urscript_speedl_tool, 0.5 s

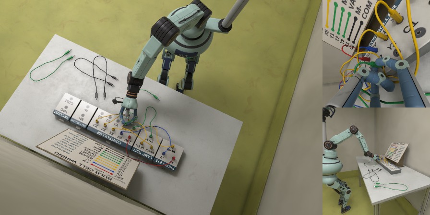R -33 1456 364, -16 48 -86, 14 88 46, 17, tips 0 28 100, 11 0 141, -11 1 141. Base. Camera 1531, 11 95 30, 99 -11 0

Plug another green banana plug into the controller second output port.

speedl(in_tool([0.000, 0.000, 0.000, 0.00, 0.00, 0.00]), a=5)
rq_move(207)
set_thumb([0.000, 0.000, -0.002])
set_index([-0.003, 0.007, 0.006])
set_middle([0.003, 0.004, 0.005])
set_base([0.000, 0.000, 0.000])
